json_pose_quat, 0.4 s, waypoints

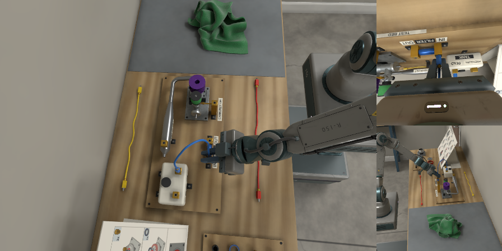R 531 300 58, 71 0 -71, 1 100 1, 10. Camera 528 467 759, 8 -35 -93, -100 -7 -6
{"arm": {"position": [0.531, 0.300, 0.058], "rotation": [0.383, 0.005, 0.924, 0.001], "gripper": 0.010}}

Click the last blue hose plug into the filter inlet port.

{"arm": {"position": [0.530, 0.300, 0.065], "rotation": [0.381, 0.005, 0.924, -0.001], "gripper": 0.000}}
